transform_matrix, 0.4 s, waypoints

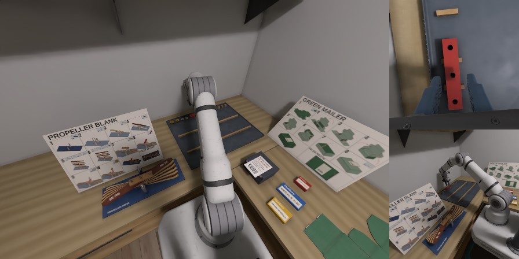R 721 -217 63, 1 -24 -97, -100 -5 0, 35. Base. Camera -3 118 660, 64 -28 -71, -40 -92 0
matrix: 0.049 -0.999 0.013 0.721 -0.970 -0.051 -0.237 -0.217 0.237 -0.001 -0.972 0.063; gripper: 0.035
base: 0.000 0.000 0.000

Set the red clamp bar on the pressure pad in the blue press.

matrix: 0.050 -0.999 0.012 0.724 -0.970 -0.051 -0.236 -0.216 0.237 0.000 -0.972 0.027
